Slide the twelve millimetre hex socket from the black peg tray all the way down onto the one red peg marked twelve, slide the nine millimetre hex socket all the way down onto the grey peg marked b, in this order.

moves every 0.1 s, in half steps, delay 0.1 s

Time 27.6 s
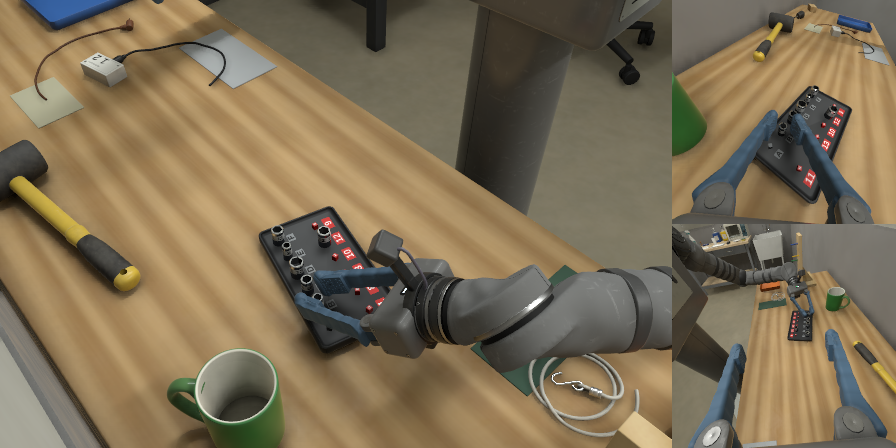C548 R458594440558545432424499435124e451623535 L488651360427549547554501584022e616630351

L517426490
L532416479
L550414467
L562416460e546456479
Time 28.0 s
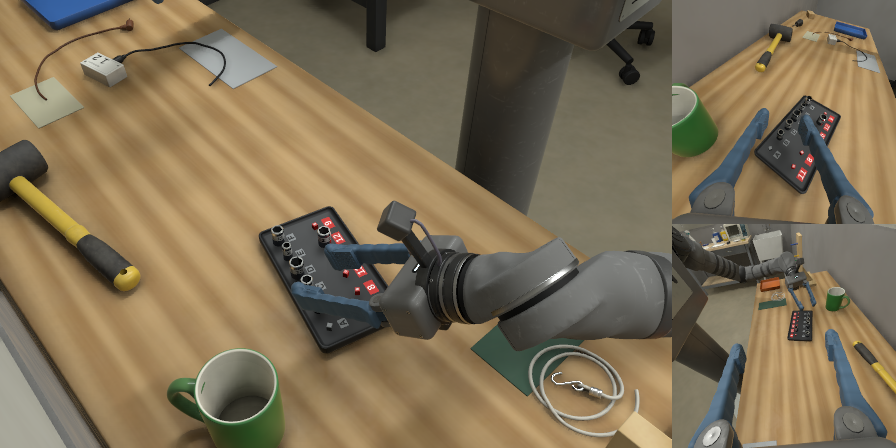C548 R458594440558545432424499435124e451623535 L491639358427549547554501584059e617625347

L562428460
L557440466
L539458476
L523474484
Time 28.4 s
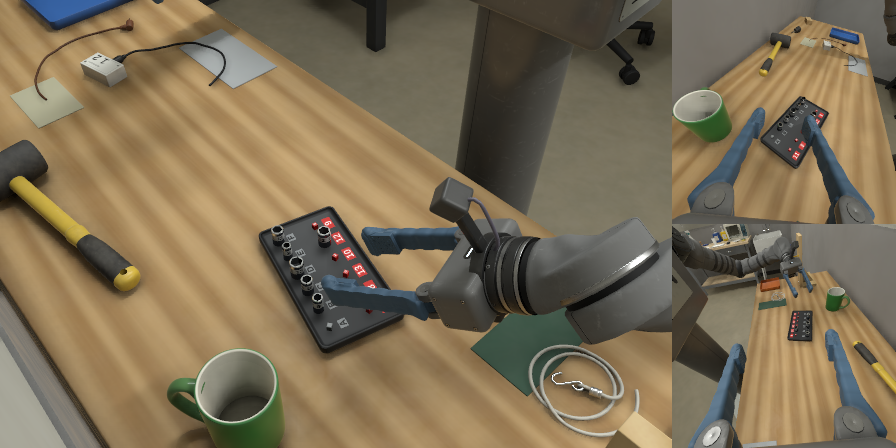C548 R458594440558545432424499435124e451623535 L500628352427549547554501584060e625619344

hold
hold
hold
hold
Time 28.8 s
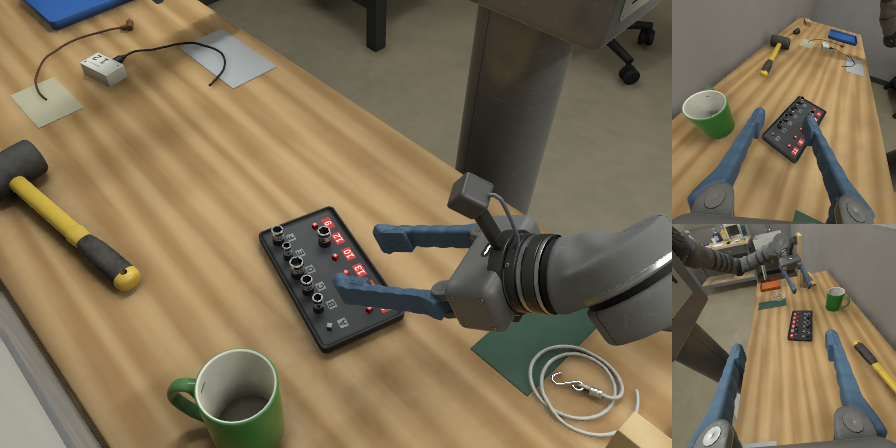C548 R458594440558545432424499435124e451623535 L502625351427549547554501584060e627616343

hold
hold
hold
hold
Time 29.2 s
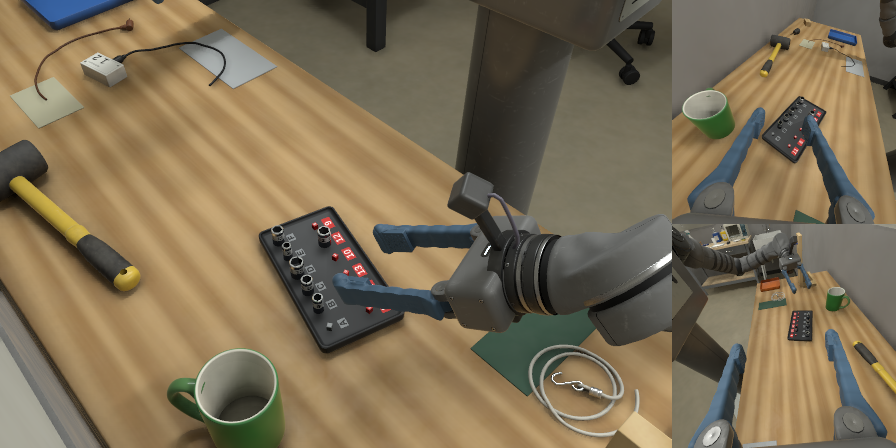C548 R458594440558545432424499435124e451623535 L502625351427549547555501584060e627616343

hold
hold
hold
hold
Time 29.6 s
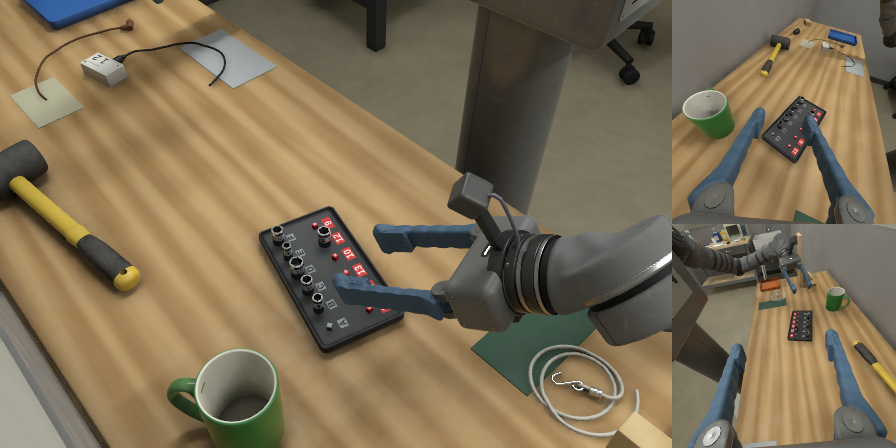C548 R458594440558545432424499435124e451623535 L502625351427549547554501584060e627616343

done
